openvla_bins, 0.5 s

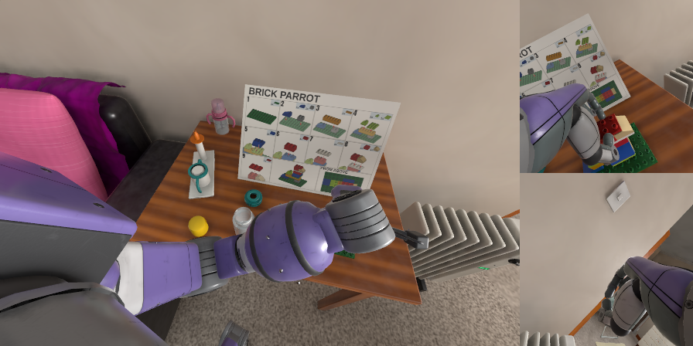R 717 86 432, 52 20 83, 48 -87 -9, 0, tips 18 38 106, 19 56 108, 6 43 74, -10 40 66. L 210 110 474, 17 64 75, -26 76 -59, 16, tips 18 -25 106, 17 -67 108, 6 -45 62, -10 -43 56. Base. Head 29 52. Camera 555, 0 -62 -78

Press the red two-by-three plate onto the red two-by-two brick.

128 128 128 128 128 128 0 128 128 128 128 128 128 128 128 128 128 128 128 128 126 125 128 128 128 1 127 129 128 128 128 128 128 128 128 128 128 128 128 128 128 128 128
